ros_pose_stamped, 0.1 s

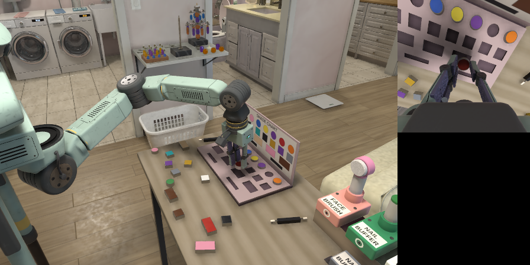R 745 -204 915, 14 2 -99, 11 -99 0, 26. Base. Camera 202 -755 1492, 49 70 -52, 81 -59 -3
pose: {position: {x: 0.7449, y: -0.2039, z: 0.9153}, orientation: {x: -0.996, y: -0.055, z: -0.069, w: 0.006}}
gripper: {position: 0.0256}
base: {forward: 0.0000, left: 0.0000, turn_left: 0.000}

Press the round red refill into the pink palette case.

pose: {position: {x: 0.7832, y: -0.2329, z: 0.9138}, orientation: {x: -0.997, y: 0.008, z: -0.072, w: -0.001}}
gripper: {position: 0.0139}
